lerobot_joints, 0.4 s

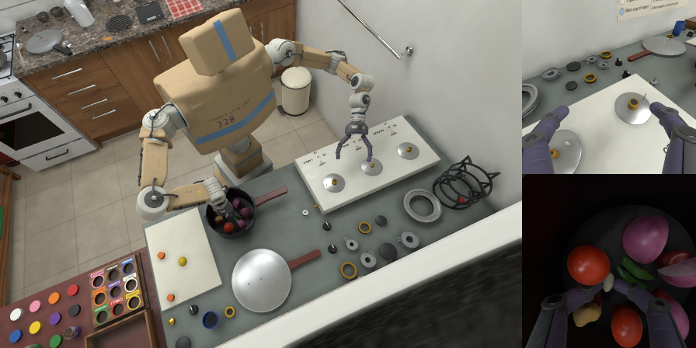R joints 90 38 -120 122 -64 -16 131, 287 -263 828, 0 0 -100, 78 62 0, 12, tips 0 -16 145, 0 13 145. L joints 23 58 -15 104 -54 0 149, 482 294 977, 59 -61 -53, -72 -69 1, 108, tips 0 63 146, 0 -62 147. Torso joints 527. Base. Camera 757 -307 1970, -41 22 -88, 61 79 -8
{"right_j1.pos": 90.4, "right_j2.pos": 38.2, "right_j3.pos": -119.9, "right_j4.pos": 121.5, "right_j5.pos": -63.8, "right_j6.pos": -15.7, "right_j7.pos": 131.4, "right_grip.pos": 9, "right_thumb_x.pos": 0.0, "right_thumb_y.pos": -15.5, "right_thumb_z.pos": 145.5, "right_index_x.pos": 0.0, "right_index_y.pos": 12.7, "right_index_z.pos": 145.2, "left_j1.pos": 22.6, "left_j2.pos": 58.1, "left_j3.pos": -14.9, "left_j4.pos": 103.7, "left_j5.pos": -53.6, "left_j6.pos": 0.2, "left_j7.pos": 148.8, "left_grip.pos": 86, "left_thumb_x.pos": 0.0, "left_thumb_y.pos": 62.9, "left_thumb_z.pos": 146.3, "left_index_x.pos": 0.0, "left_index_y.pos": -62.1, "left_index_z.pos": 147.0, "t1.pos": 526.9, "forward.pos": 0.0, "left.pos": 0.0, "turn_left.pos": 0.0}

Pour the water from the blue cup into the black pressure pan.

{"right_j1.pos": 100.7, "right_j2.pos": 40.6, "right_j3.pos": -114.8, "right_j4.pos": 130.1, "right_j5.pos": -71.1, "right_j6.pos": -5.9, "right_j7.pos": 138.5, "right_grip.pos": 17, "right_thumb_x.pos": 0.0, "right_thumb_y.pos": -20.1, "right_thumb_z.pos": 145.4, "right_index_x.pos": 0.0, "right_index_y.pos": 18.6, "right_index_z.pos": 145.6, "left_j1.pos": 12.7, "left_j2.pos": 57.9, "left_j3.pos": -9.5, "left_j4.pos": 108.2, "left_j5.pos": -43.8, "left_j6.pos": -13.9, "left_j7.pos": 155.3, "left_grip.pos": 72, "left_thumb_x.pos": 0.0, "left_thumb_y.pos": 53.2, "left_thumb_z.pos": 146.5, "left_index_x.pos": 0.0, "left_index_y.pos": -51.2, "left_index_z.pos": 147.0, "t1.pos": 526.9, "forward.pos": 0.0, "left.pos": 0.0, "turn_left.pos": 0.0}
